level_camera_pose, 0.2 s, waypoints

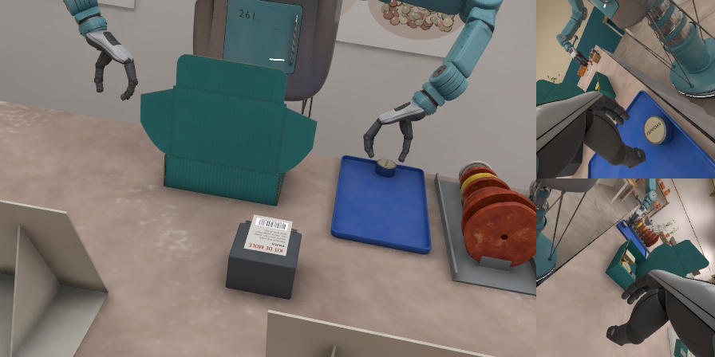R -297 605 1400, -7 98 -19, 94 0 -34, 54, tips 15 12 124, 21 81 125, 4 81 125. L 370 677 1362, -4 96 -27, 99 0 -14, 59, tips 15 -10 125, 21 -84 126, 4 -84 125. Base. Camera 747, 6 50 87, 99 -12 0
R426651600493598481594500466054t500500500i500500500m500500500 L593669590496596473599500486059t500500500i500500500m500500500 B500500500

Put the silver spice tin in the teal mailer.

L594672593496596473599500486059t500499500
